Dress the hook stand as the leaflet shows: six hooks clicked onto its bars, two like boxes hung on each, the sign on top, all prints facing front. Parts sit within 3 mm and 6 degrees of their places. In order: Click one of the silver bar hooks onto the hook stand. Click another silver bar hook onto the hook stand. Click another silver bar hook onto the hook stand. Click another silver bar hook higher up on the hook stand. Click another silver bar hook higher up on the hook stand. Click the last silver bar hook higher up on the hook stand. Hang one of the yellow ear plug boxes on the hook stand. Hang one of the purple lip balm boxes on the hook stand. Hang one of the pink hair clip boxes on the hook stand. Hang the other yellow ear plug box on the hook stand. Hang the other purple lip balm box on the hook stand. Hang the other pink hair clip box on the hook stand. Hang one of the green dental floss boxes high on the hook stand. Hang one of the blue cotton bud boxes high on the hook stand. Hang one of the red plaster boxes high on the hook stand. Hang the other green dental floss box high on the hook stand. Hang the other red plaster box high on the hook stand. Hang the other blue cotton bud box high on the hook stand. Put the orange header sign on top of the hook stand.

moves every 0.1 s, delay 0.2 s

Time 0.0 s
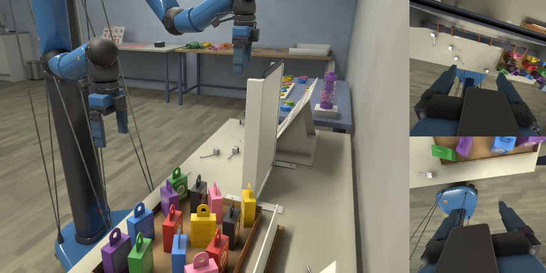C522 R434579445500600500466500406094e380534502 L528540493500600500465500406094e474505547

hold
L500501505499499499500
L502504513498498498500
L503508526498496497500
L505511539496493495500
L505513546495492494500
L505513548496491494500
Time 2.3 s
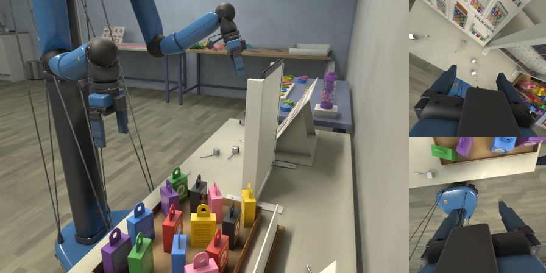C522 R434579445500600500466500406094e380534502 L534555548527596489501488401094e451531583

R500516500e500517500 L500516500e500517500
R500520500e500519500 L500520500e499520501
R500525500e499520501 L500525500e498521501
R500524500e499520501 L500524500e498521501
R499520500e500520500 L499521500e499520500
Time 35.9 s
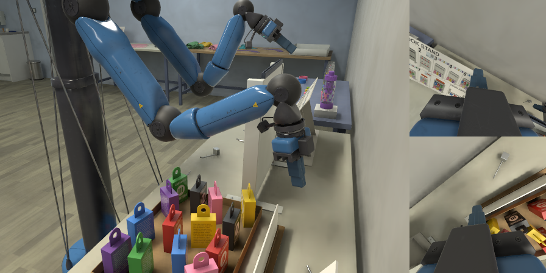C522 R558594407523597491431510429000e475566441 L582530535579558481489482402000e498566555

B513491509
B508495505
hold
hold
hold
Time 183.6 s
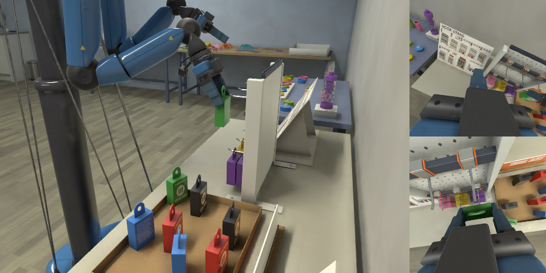C522 R513562475545587480460499408060e413537468 L521523557583554484486493401000e409538579

hold
hold
hold
R506502497500501499500
R511504495
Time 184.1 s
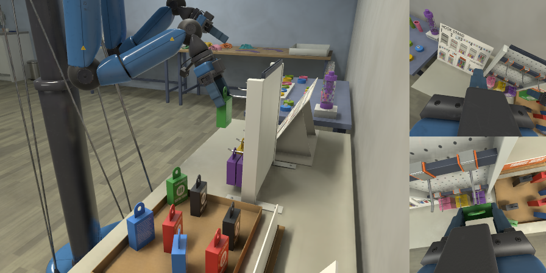C522 R514562475546587480460500408060e414537468 L521523557583554484486493401000e409538579

R515505494500501499500
R517505493
R519503491
R521501491
R519500492
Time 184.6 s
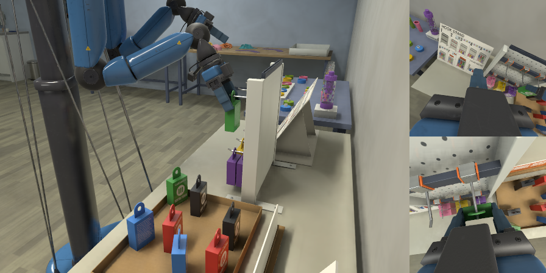C522 R522565471547586479459500409060e420538470 L521523557583554484486493401000e409538579

R516500493
R511502495
R506503498499500500511
R502501499
hold
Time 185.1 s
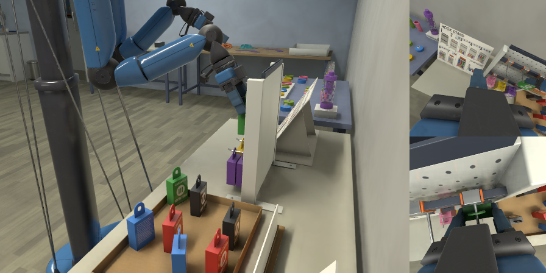C522 R530566468546586479459500409060e426538471 L521523557583554484486493401000e409538579

hold
hold
hold
L501500510500497500500
L501500522500494500500
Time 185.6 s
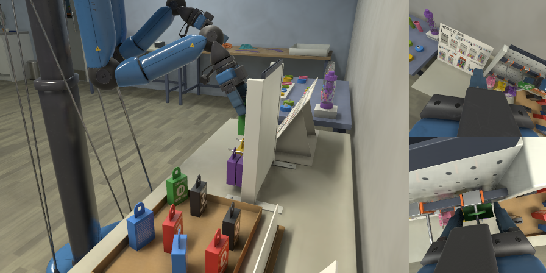C522 R530566468546586478459499409071e427538471 L521523557583554484486493401000e409538579

L502500537500491500500
L503501547500488500500
L503501546500488500500
L503501538500490500500
L502500526500493500500
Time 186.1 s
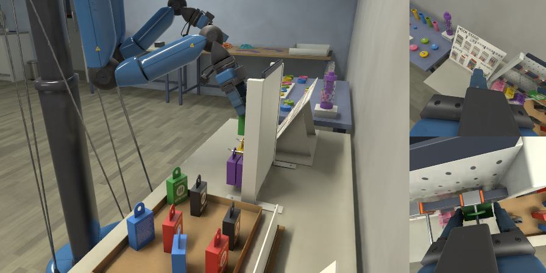C522 R530566468547586478459499409071e427538471 L522524574584554497501493400000e408538578

L501500515500495500500
L500500507
hold
hold
R494494503
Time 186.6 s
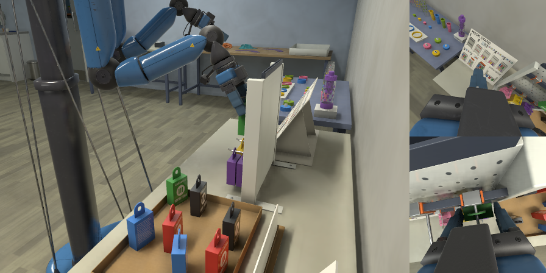C522 R530566468546586478459499409071e427538471 L523524585584554505511492401000e409538578

R487488505
R479486506500497502500
R474489505499493504500
R475497500499489506500
R477506494499487508500
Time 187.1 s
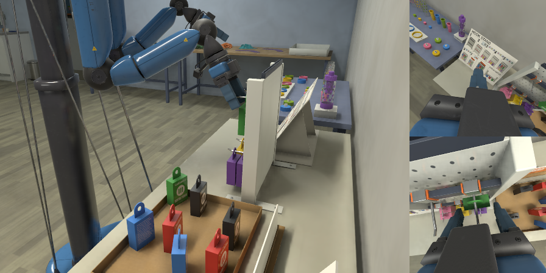C522 R522560470545587480464498407071e422538470 L523524585584554505511492401000e409538578

R481511489499487508500
R484511487500488506500
R487511485501492505500
R489510482501495504500
R490510479501496504500
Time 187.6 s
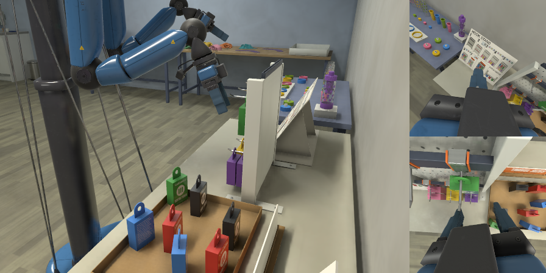C522 R512565464538592489485494401071e414537471 L523524585584554505511492401000e409538578

R490511475502498503500
R490512469502499503500
R489514464502499503500
R488516459503499502500
R487516456503499501500
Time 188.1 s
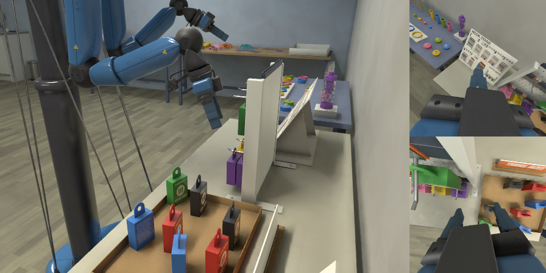C522 R506572449532595495490498400071e413537474 L523524585584554505511492401000e409538578

R487516454
R487516453500500498500
R486516454500500496500
R485516454499500495500
R485516454499500495500
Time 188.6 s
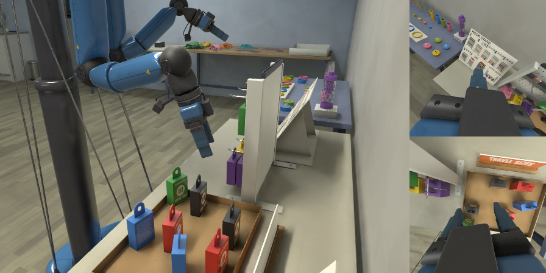C522 R499580427534594499492502400071e417538477 L523524585584554505511492401000e409538578

R486516454499500495500
R486516454499500495500
R485516454499499496500
R485517455498498496500
R486517458498498495500
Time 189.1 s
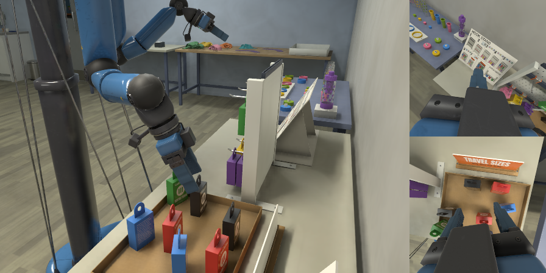C522 R490590399544590499493502400071e426538470 L523524585584554505511492401000e409538578

R488518465499499496500
R491517474499499497500
R494514484
R497510492
hold
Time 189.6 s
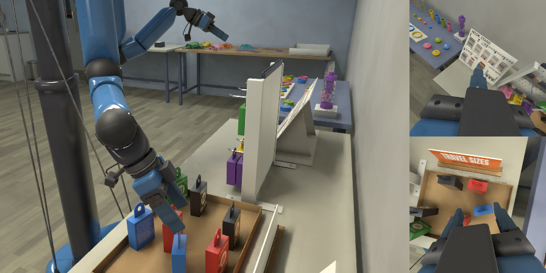C522 R484599382550587499496501400071e429537459 L523524585584554505511492401000e409538578

R500501500
hold
hold
hold
R500512500
R500524499500499500500
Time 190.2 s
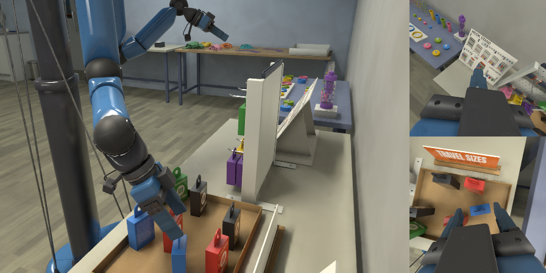C522 R484601381550587498496500400071e430537457 L523524585584554505511492401000e409538578

R500530499
R499531499
R499525500
R499516500
R500507500
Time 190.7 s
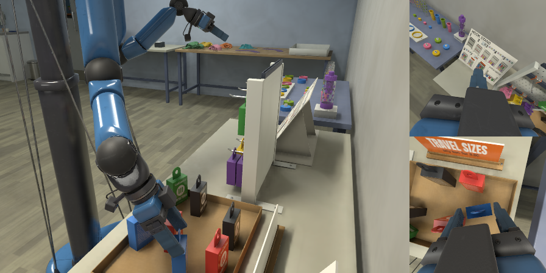C522 R484614381550587499497501400071e431536453 L523524585584554505511492401000e409538578

hold
hold
R500500500500500500483
R500500500
hold
hold
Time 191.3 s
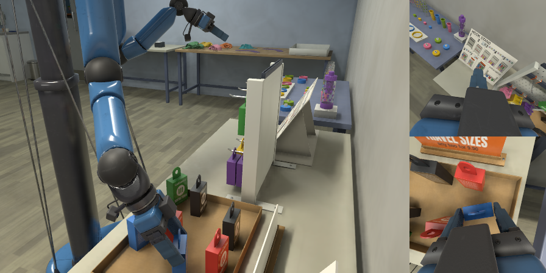C522 R484618381550587499497500400071e431536452 L523524585584554505511492401000e409538578

hold
hold
hold
hold
R500491500
R501481501
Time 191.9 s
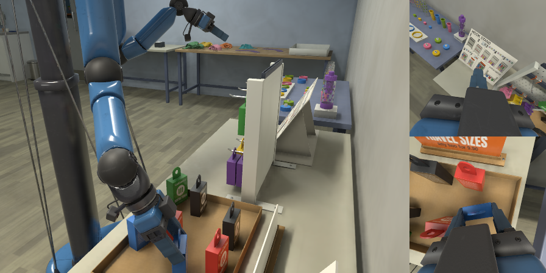C522 R484618381550587499497500400060e431536452 L523524585584554505511492401000e409538578

R504473506500501499500
R508470514500503499500
R514473527501504501500
R519476537502505503500
R519479543502504504500
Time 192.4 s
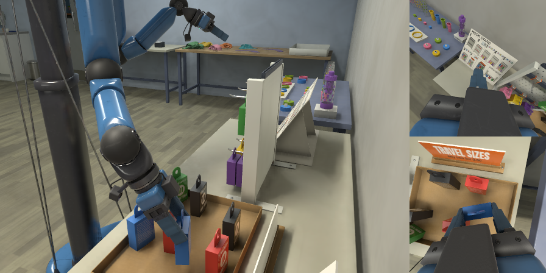C522 R486606385550587497494500400060e430537458 L523524585584554505511493401000e409538578

R518482545502503504500
R517484546501502505500
R517484546501501505500
R516484547501501504500
R515484547501501504500
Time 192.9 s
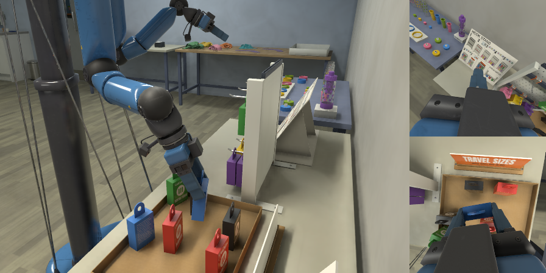C522 R496595409541591496487501401060e423538473 L523524585584554505511492401000e409538578

R515484547501501504500
R515484547501501503500
R514484548500501502500
R512485548
R511485548499500499500
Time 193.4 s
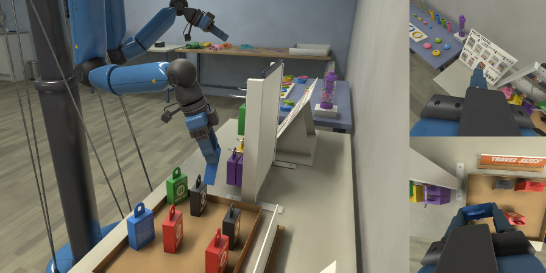C522 R505586435535594495484501401060e415537477 L523524585584554505511492401000e409538578

R511484548499500498500
R511484549499501497500
R511485549499501496500
R510485549500501496500
R510484549500501496500
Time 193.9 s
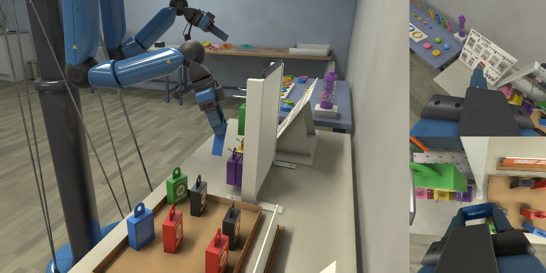C522 R512577465538592491482498402060e411537471 L523524585584554505511492401000e409538578

R511484550500502496500
R511484550500503496500
R510484549500504497500
R510484549500505497500
R510485549501506497500
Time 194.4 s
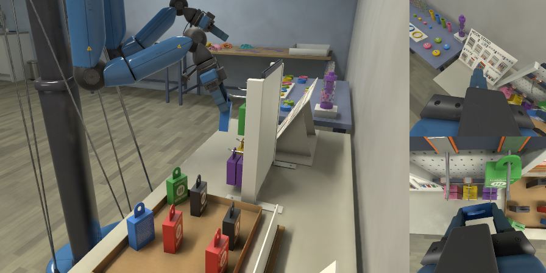C522 R517568491544589488476498403060e421538469 L523524585584554505511492401000e409538578

R511485547501507498500
R512487542500508498500
R514490535500508498500
R518496520500506499500
R521502506
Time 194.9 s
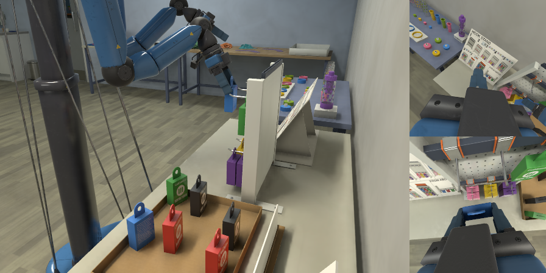C522 R523561514546587482464499407060e435537478 L523524585584554505511492401000e409538578

R518504498501501500500 L500499499
R512503496
R505502497500500499500
hold
hold
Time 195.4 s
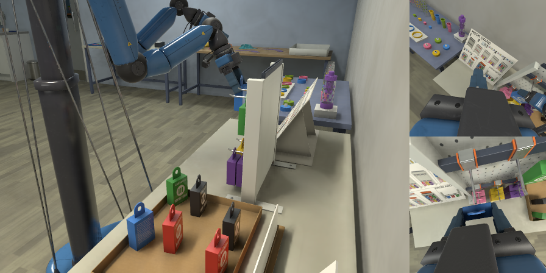C522 R532562516546587480460500408060e443535484 L523524585584554505511492401000e409538578

hold
hold
hold
R506502497
R512504494501500500500
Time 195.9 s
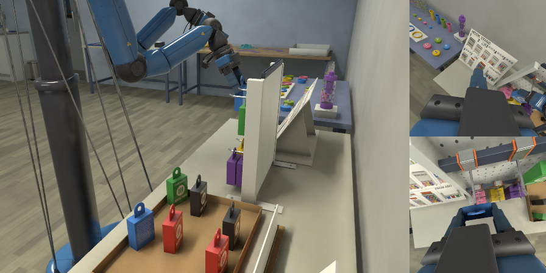C522 R532562516546586480460500408060e443535483 L523524585584554505511492401000e409538578

R515505493
R517505493
R519503492
R521501491
R519501492
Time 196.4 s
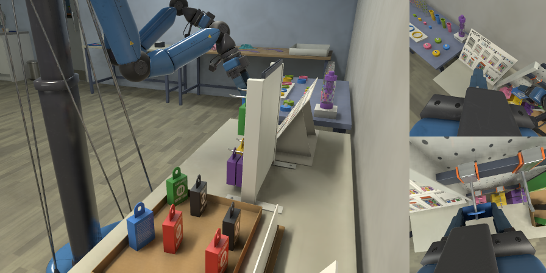C522 R539565513546587481460501408060e446535484 L523524585584554505511492401000e409538578

R516501493
R511501495
R506502497500500500511
R503501499
hold
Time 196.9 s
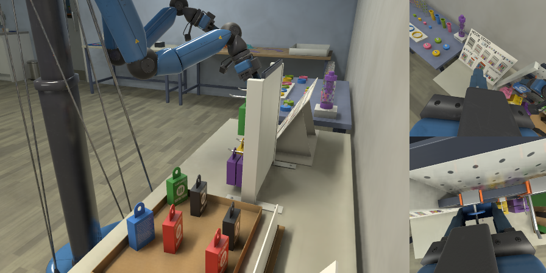C522 R548566509546587481460501408060e452533485 L523524585584554505511492401000e409538578

hold
hold
hold
hold
hold
R493494503
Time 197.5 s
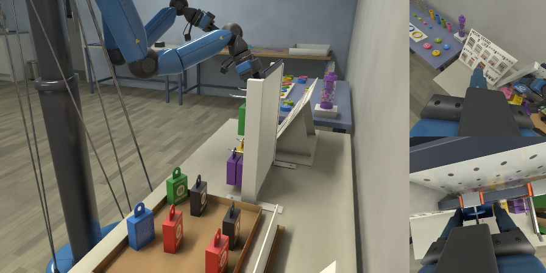C522 R548566509546587481460501408071e452533485 L523524585584554505511492401000e409538578

R487487505
R483479503500502499500
R482473498501504497500
R483471489502507496500
R485472478502511496500
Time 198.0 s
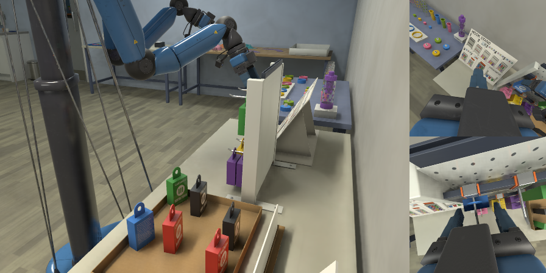C522 R542557510547586480457502410071e449534484 L523524585584554505511492401000e409538578

R486478470501514497500
R485486464502516498500
R482493459503519499500
R479498455504523499500
R477502453505526499500
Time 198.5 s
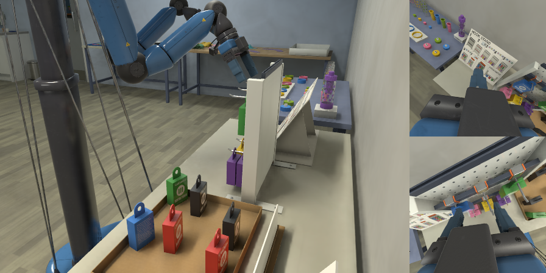C522 R534547495546584472438508422071e444535481 L523524585584554505511492401000e409538578

R477505452506527499500
R477507453507528499500
R477510455507528499500
R477514456506528499500
R476517457506528500500
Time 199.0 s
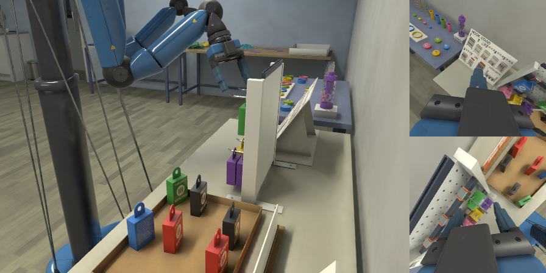C522 R520550468530588463407518468071e434538473 L523524585584554505511492401000e409538578

R476521460507528502500
R476525462507527502500
R477526464507527502500
R478526467507528502500
R480525470507528502500
